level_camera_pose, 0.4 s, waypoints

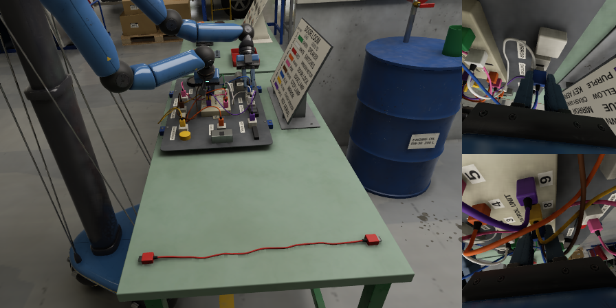R -115 546 1271, -3 82 57, -100 0 -5, 23. L 54 544 1312, 3 80 -60, 100 0 5, 23. Base. Camera 634, -2 56 83, 100 4 0
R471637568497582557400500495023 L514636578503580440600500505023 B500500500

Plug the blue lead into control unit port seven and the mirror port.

R471638568498582557400500496000 L513638578503580440600500505000
